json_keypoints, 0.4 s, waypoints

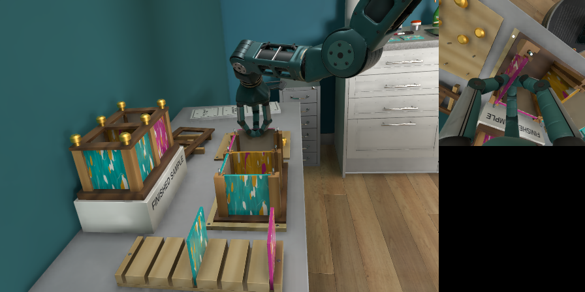R 527 240 132, 4 -1 -100, -94 35 -4, 2, tips 0 -14 152, 6 3 150, -5 3 152. Base. Camera -408 473 525, 91 -12 -40, -18 -98 -11
{"arm": {"points": [522.6, 241.4, 252.4, 537.3, 236.3, 132.9, 516.9, 243.9, 132.1], "thumb": [0.0, -14.4, 152.2], "index": [5.9, 3.4, 149.8], "middle": [-5.5, 3.2, 151.5]}, "base": [0.0, 0.0, 0.000]}

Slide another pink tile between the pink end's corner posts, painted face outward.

{"arm": {"points": [522.5, 241.5, 237.6, 536.7, 236.9, 118.1, 518.0, 243.9, 117.3], "thumb": [0.0, -15.5, 152.2], "index": [7.0, 3.4, 149.8], "middle": [-6.5, 3.2, 151.5]}}
